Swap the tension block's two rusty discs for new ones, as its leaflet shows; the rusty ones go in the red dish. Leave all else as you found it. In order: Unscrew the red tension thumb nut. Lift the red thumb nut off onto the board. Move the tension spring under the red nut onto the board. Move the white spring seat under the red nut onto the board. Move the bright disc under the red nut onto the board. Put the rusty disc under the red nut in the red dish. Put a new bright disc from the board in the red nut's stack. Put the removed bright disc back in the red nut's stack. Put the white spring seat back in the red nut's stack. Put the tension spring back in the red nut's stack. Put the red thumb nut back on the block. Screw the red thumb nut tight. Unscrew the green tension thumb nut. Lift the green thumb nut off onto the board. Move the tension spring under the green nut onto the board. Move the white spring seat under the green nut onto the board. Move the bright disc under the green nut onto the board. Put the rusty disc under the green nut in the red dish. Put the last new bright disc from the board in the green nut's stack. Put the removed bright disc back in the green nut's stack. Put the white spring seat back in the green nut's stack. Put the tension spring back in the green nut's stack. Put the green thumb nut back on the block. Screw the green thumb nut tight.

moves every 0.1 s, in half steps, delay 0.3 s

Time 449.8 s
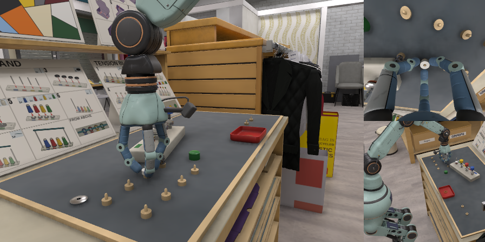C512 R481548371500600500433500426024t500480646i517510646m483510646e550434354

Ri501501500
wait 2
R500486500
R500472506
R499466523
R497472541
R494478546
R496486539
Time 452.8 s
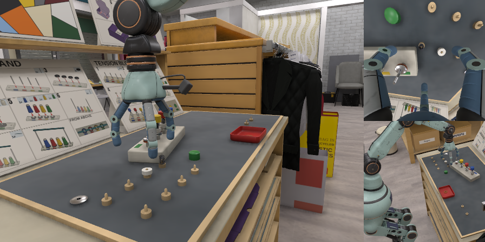C512 R480538383500600500432500427121t500431647i559534647m441534647e552433358

R498486518500502500500t500507500i490494500m510494500
R498484521500502500500t500508500i490495500m510494500
R499484523500502500500t500509499i490494496m510494495
R498482524500502500500t500509499i490494492m510494491
R498482524500502500500t500509500i489494488m512494487
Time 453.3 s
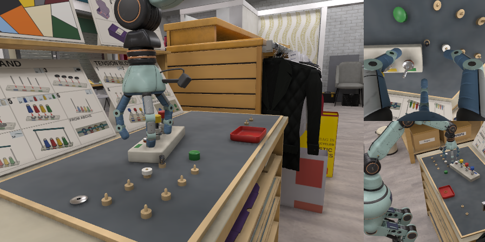C512 R480535386500600500430500428094t500440647i546526647m455526647e553433359

R498484521500502500500t500511496i489494489m510494490
R498486518500502500500t500512492i490495493m509495494
R498488515500502500500t500512489i497498497m503498498
R498492513500504500500t500513490i496498500m504498500
R500494511t500510494m502499500
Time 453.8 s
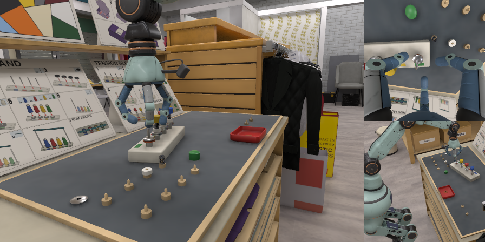C512 R479530393500600500429500430054t500457644i527516634m474515633e553433362

R500492511t500507497
R498490510500502500500t500498502i498499499m502499499
R500492508t500495502i496497497m504497498
R500496506t500499499i500499500m500500501
Rt500505498m499500501
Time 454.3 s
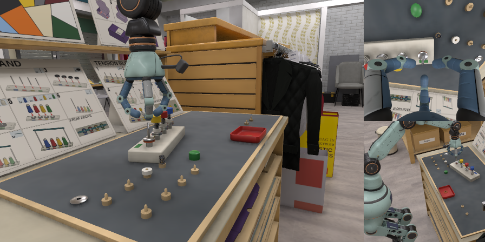C512 R479527396500600500427500431036t500473633i522513633m478513632e554433363

Ri502501501m498501501
hold
R500502500
R500510500
R500522500500502500500
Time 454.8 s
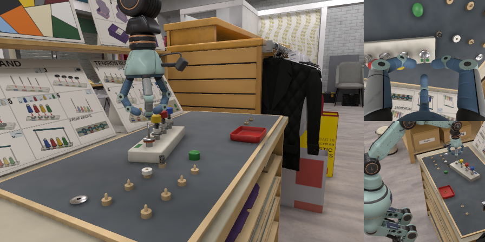C512 R479527397500600500427500432034t500474633i522512632m478512633e554434363

R500536500
R500546500
R501546499
R500540500t500505500i496498500m505498500
R500530500
